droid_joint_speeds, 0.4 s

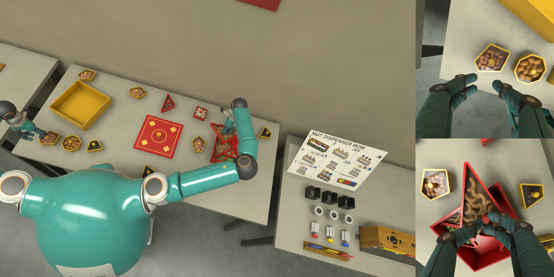R joints 110 106 -103 89 107 -79 47, 419 -556 116, -1 1 -100, 71 -71 -1, 2, tips 0 -10 145, 12 13 147, -12 4 143. L joints 113 106 -98 132 -81 76 -43, 348 347 106, 1 0 -100, 0 -100 0, 26, tips 0 22 146, 12 -21 146, -12 -20 146. Torso joints 443. Base. Camera -149 -285 1208, 42 -14 -89, -2 -99 14

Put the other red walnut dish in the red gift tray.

[0.26, -0.07, -0.43, -0.53, 0.15, 0.02, -0.51, 1.00, 0.000, 0.001, 0.000, 0.000, -0.002, -0.001, 0.000, 0.002, 0.002, 0.01, 0.01, 0.01, 0.01, 0.01, 0.01, 0.00, 0.79, 0.000, 0.000, 0.000, 0.000, 0.000, 0.000, 0.000, 0.000, 0.000, -0.003, 0.000, 0.000, 0.000]
